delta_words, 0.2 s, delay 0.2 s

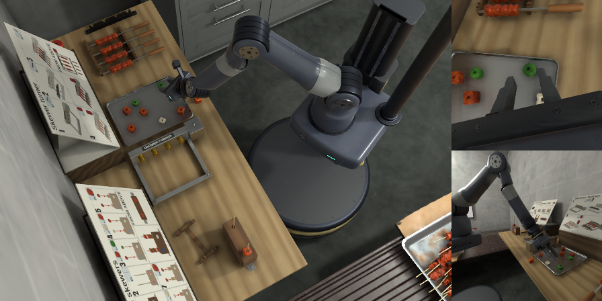R -194 1568 922, -57 70 44, 61 1 79, 37. Base. Camera 1621, 1 92 39, 100 -2 0

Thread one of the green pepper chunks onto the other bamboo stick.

R left 18 down 24 away 17 cw 1 B500500500
